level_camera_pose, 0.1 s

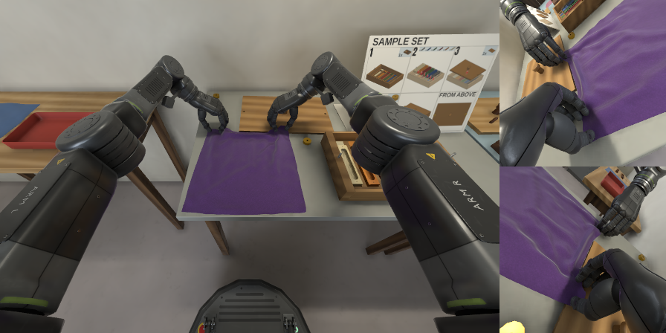R 113 445 511, -2 100 -1, -100 -2 -1, 24, tips 15 27 125, 22 65 126, 4 66 126, -13 68 123, -29 69 111. L -126 453 510, 2 100 0, -100 2 0, 24, tips 15 -27 125, 21 -67 126, 4 -65 126, -13 -72 124, -29 -70 111. Base. Head 0 43. Camera 469, 0 80 60, 100 0 0
R528611378498600499400498499024t500500500i500500500m500500500r500500500l500500500 L468613378502600500400502500024t500500500i500500500m500500500r500500500l500500500 B500500500 E500500

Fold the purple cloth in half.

R529612378498600499400498499053t500484499i498518498m500511499r500509499l501508499 L467613378502600500400502500051t500512500i500486499m500484499r501495498l501492499 E499500
